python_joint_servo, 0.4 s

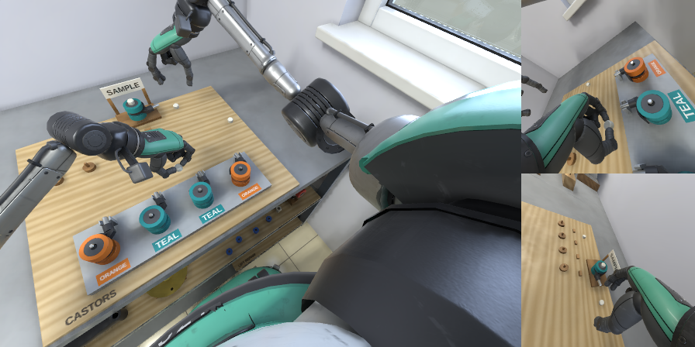R joints 64 21 -26 64 58 -82 -35, 659 -171 155, 1 0 -100, 64 77 1, 60, tips 15 9 125, 24 84 126, 6 84 125, -10 40 66, -21 39 59. L joints 54 22 -60 100 59 -68 -13, 452 -69 64, 1 -1 -100, -28 96 -1, 4, tips 18 -32 106, 19 -60 108, 6 -43 67, -10 -40 59, -21 -40 54. Torso joints 240. Base. Camera 116 -44 498, 41 -36 -84, -57 -82 7
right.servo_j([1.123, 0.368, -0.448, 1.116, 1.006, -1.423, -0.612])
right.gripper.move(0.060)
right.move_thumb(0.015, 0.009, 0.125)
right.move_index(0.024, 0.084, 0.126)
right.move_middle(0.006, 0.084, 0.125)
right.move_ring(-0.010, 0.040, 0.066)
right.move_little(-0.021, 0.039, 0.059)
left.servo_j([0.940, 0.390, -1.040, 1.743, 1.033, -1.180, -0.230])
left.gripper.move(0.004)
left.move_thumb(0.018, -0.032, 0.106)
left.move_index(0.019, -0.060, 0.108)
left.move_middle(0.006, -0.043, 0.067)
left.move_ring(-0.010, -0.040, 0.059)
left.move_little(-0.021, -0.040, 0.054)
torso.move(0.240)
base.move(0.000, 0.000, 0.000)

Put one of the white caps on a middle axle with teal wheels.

right.servo_j([1.122, 0.368, -0.449, 1.117, 1.005, -1.423, -0.611])
left.servo_j([0.853, 0.647, -0.965, 2.068, 1.135, -1.234, -0.236])
left.gripper.move(0.000)
left.move_thumb(0.018, -0.035, 0.104)
left.move_index(0.019, -0.055, 0.106)
left.move_middle(0.006, -0.045, 0.063)
left.move_ring(-0.010, -0.041, 0.057)
left.move_little(-0.021, -0.041, 0.052)
